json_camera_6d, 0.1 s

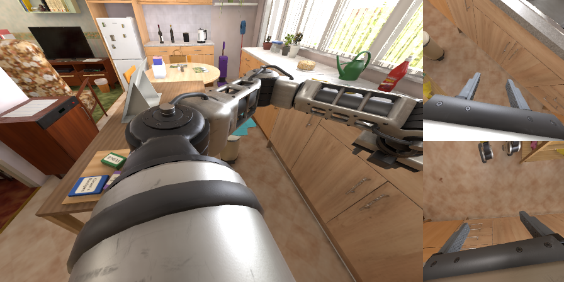R 427 210 34, 0 75 66, -27 -64 72, 110. L 444 45 389, 48 34 81, 62 52 -59, 57. Base. Head 74 41. Camera 1319, 0 -75 -66
{"right": {"position": [0.427, 0.210, 0.034], "rotation": [-0.963, 0.177, -0.201, -0.268, -0.637, 0.723], "gripper": 0.110}, "left": {"position": [0.444, 0.045, 0.389], "rotation": [0.614, -0.788, -0.039, 0.624, 0.516, -0.587], "gripper": 0.057}, "base": [0.000, 0.000, 0.000], "head": [1.300, 0.721]}

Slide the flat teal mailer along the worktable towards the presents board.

{"right": {"position": [0.426, 0.209, 0.035], "rotation": [-0.963, 0.177, -0.201, -0.268, -0.636, 0.724], "gripper": 0.110}, "left": {"position": [0.443, 0.045, 0.390], "rotation": [0.614, -0.788, -0.038, 0.624, 0.515, -0.587], "gripper": 0.057}, "base": [0.000, 0.000, 0.081], "head": [1.299, 0.721]}
